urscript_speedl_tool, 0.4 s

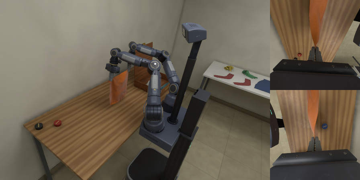R 12 678 1351, -9 99 -13, -82 0 57, 2. L -127 678 1152, -13 97 -19, 82 0 -57, 2. Base. Camera 1006, 6 55 83, 99 -11 0

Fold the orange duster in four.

speedl(in_tool([-0.010, 0.002, 0.006, 0.01, -0.04, 0.02]), a=5) # right
rq_move(255) # right
speedl(in_tool([-0.012, 0.003, 0.010, -0.01, -0.04, -0.01]), a=5) # left
rq_move(255) # left
set_base([0.000, 0.000, 0.000])
